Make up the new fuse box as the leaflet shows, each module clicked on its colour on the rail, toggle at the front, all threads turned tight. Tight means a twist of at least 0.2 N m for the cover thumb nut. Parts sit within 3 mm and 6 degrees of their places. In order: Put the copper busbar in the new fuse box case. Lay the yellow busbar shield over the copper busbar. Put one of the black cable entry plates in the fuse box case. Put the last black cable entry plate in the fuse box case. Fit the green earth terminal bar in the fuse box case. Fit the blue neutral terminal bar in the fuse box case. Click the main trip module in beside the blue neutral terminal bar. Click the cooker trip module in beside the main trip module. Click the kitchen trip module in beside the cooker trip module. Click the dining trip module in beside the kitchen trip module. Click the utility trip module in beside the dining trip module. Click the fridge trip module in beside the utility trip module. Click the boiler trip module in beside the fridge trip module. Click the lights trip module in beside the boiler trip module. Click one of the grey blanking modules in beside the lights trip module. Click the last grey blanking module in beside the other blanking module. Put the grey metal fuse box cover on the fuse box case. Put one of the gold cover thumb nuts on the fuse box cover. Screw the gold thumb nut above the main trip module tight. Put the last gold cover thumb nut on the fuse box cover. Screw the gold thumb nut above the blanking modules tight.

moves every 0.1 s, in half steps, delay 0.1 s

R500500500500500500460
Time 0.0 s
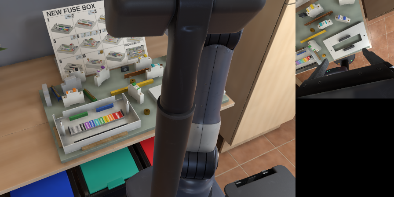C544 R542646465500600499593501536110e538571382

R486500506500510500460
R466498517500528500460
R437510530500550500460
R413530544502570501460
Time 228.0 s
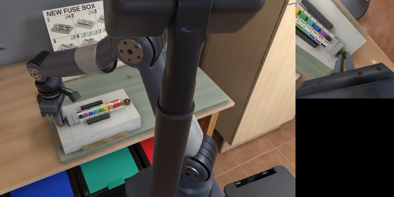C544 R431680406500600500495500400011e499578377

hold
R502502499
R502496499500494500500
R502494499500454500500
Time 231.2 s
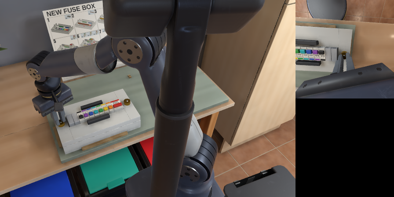C544 R431680405501600499432500427011e499578377

R502510501500588500500
R502510499500608500500
R502510499500612500500
R502510499500610500500
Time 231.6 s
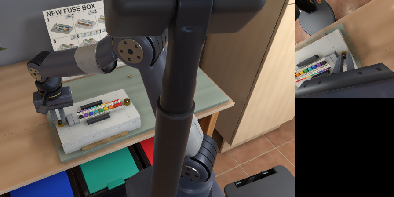C544 R431680406500600499404500471011e499578377

R502510499498612499500
R502510499498612499500
R501508498500612500500
R503510497500614500500
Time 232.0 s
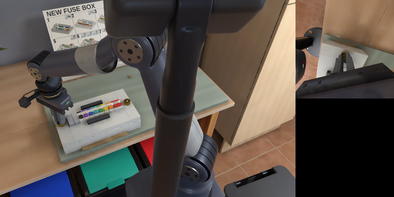C544 R432680406500600499413501550011e499578377

R503510497498614499500
R503510497498612499500
R501510498500612500500
R502510499500614500500
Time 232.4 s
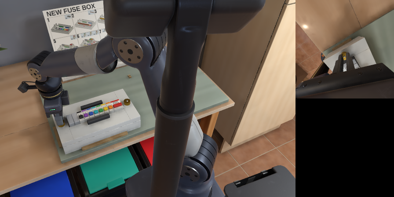C544 R432680406500600499489501599011e499578377

R501510498498612499500
R501510498498610499500
R501510498500614500500
R502510499500614500500
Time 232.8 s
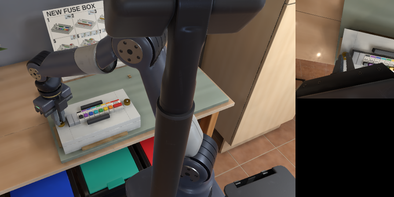C544 R431680406500600499557501582011e499579377

R502508499498612499500
R503510497498612499500
R503510497500612500500
R505510497500614500500
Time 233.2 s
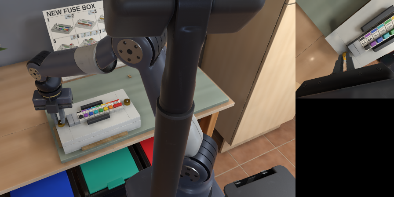C544 R431680406500600499599500513011e499579377

R503508497498604499500
R503508497498566499500
R503508497500526500500
hold
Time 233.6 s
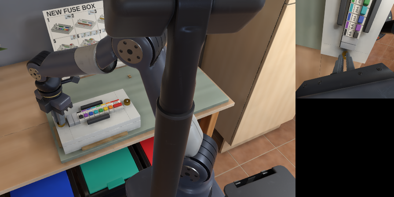C544 R431680406500600499585499447011e499578377

R502508499
hold
R502502499
R502496499498500499518
R502494499
hold
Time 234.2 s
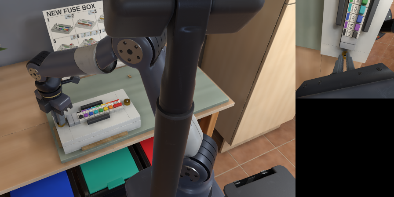C544 R431680405501600499584499445014e499578377

hold
R502500501
R502508501
R504514501
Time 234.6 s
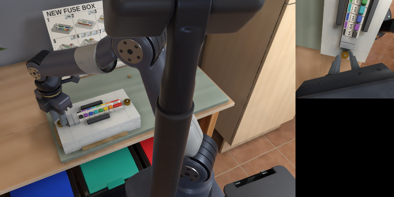C544 R431679405501600499584499445029e499578377

R504514499
R502510499
hold
R502500501500500500471
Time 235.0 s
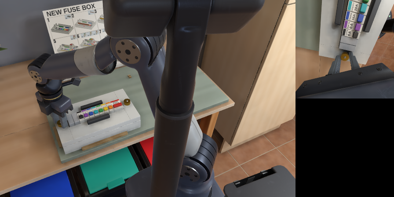C544 R432682405501600499584498445029e498579378

hold
hold
hold
R501498502502508501500
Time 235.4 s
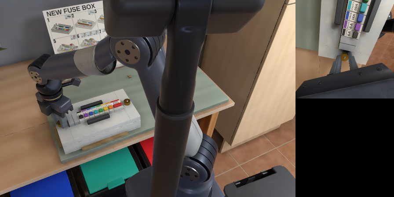C544 R432682405501600498584498445023e498579378

R501498502502542501500
R499498502500578500500
R501498502500594500500
R502498501502590501500
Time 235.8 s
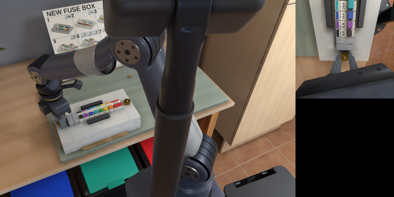C544 R432682405501600499570498429023e498579378

R502498501502558501500
hold
hold
hold
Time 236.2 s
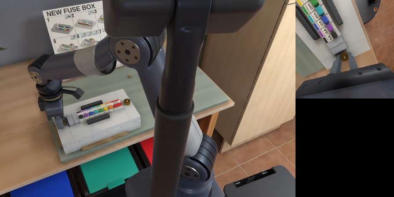C544 R432682405501600499525499403023e498579378

hold
hold
R501498502
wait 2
R503498503500520500500
R503498503500538500500
R503498503500528500500
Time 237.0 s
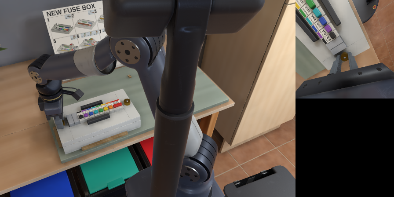C544 R432682405501600499516499401023e498579378

hold
hold
R502498501500520500500
R502498501500538500500
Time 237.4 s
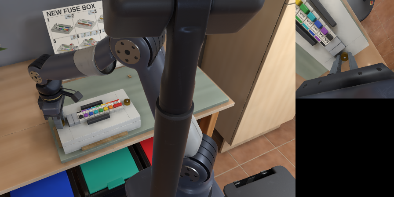C544 R432682405501600499508499400023e498579378

R502498501500528500500
R504498501500510500500
hold
hold
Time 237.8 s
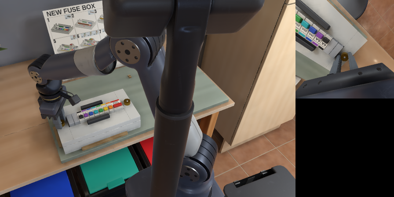C544 R432682405501600499489499401023e498579378

R504498501500500500510
R504498501500500500505
R502498501
hold
R502500501500478500500
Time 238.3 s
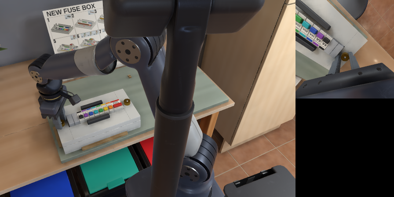C544 R432682406501600499489499401028e498579378

R502498501500438500500
R502498501499412502500
R502498499499404502500
R504500499500404500500
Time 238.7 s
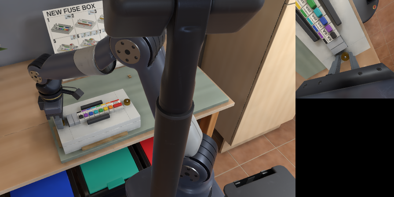C544 R431682406501600499528499404028e498579378

R502500501500404500500
R502498501500426500500
R502498501500464500500
R502498499500492500472
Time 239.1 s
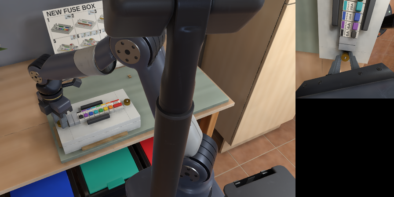C544 R432682406501600499581499442028e498579378

hold
hold
hold
R499498502499522502500
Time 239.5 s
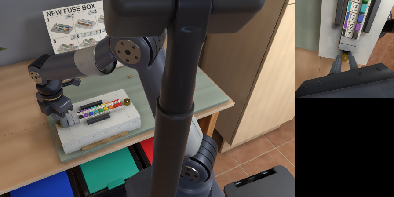C544 R432682405501600499584498445023e498579378

R499498502499562502500
R499498502500590500500
R499498502500598500500
R499498502502576501500
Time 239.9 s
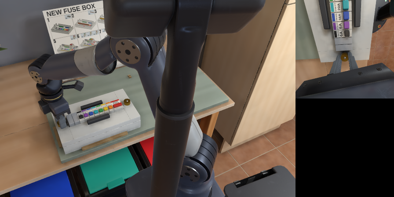C544 R432682405501600499557498418023e498579378

R499498502502538501500
hold
hold
R499498502500540500500
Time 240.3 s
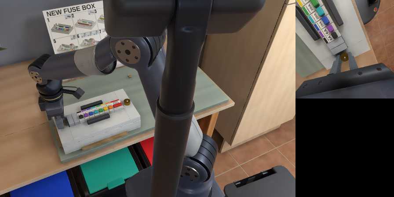C544 R432682405501600499525499403023e498579378

R499498502500574500500
R499498502502556501500
R499498502502520501500
hold
